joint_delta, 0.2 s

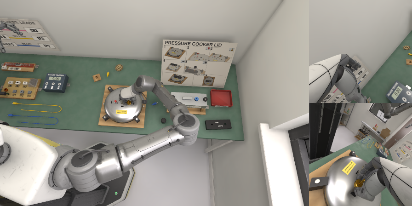R joints 58 60 -82 95 -62 54 96, 488 -165 67, -1 0 -100, -36 93 0, 20, tips 15 32 134, 26 67 135, 7 68 135, -11 46 60. L joints 12 80 13 134 73 -88 45, 505 436 359, 0 0 -100, -100 0 0, 104, tips 9 10 133, 25 -112 135, 7 -113 135, -11 -113 131. Torso joints 761. Base. Camera 149 -454 1084, 35 13 -93, 33 -95 -1

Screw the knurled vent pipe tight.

R503503500506497499502501t500499500i500501500m500501500r500499500 L499500501500500500500500 B500500500
